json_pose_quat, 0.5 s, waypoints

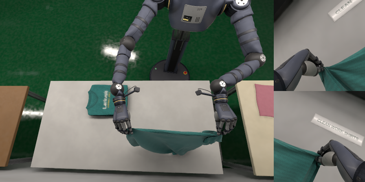R 857 -238 1337, 70 41 -59, 59 13 79, 0, tips 16 43 125, 21 55 127, 3 49 126, -13 47 122, -28 48 109. L 781 181 1338, 79 12 -61, -59 -16 -79, 0, tips 14 -39 125, 21 -52 126, 3 -48 125, -12 -47 122, -28 -49 110. Base. Camera 910 -145 2107, -32 -12 -94, -19 98 -6
{"right": {"position": [0.857, -0.238, 1.337], "rotation": [0.186, 0.515, 0.727, 0.414], "gripper": 0.000, "thumb": [0.016, 0.043, 0.125], "index": [0.021, 0.055, 0.127], "middle": [0.003, 0.049, 0.126], "ring": [-0.013, 0.047, 0.122], "little": [-0.028, 0.048, 0.109]}, "left": {"position": [0.781, 0.181, 1.338], "rotation": [0.328, -0.699, 0.560, -0.299], "gripper": 0.000, "thumb": [0.014, -0.039, 0.125], "index": [0.021, -0.052, 0.126], "middle": [0.003, -0.048, 0.125], "ring": [-0.012, -0.047, 0.122], "little": [-0.028, -0.049, 0.110]}, "base": [0.000, 0.000, 0.000]}

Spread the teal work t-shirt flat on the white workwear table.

{"right": {"position": [0.816, -0.245, 1.233], "rotation": [0.157, 0.533, 0.738, 0.383], "thumb": [0.021, 0.083, 0.102], "index": [0.019, 0.030, 0.115], "middle": [0.005, 0.037, 0.119]}, "left": {"position": [0.741, 0.174, 1.233], "rotation": [0.290, -0.717, 0.572, -0.273], "thumb": [0.020, -0.081, 0.102], "index": [0.018, -0.028, 0.114], "middle": [0.005, -0.039, 0.120]}}
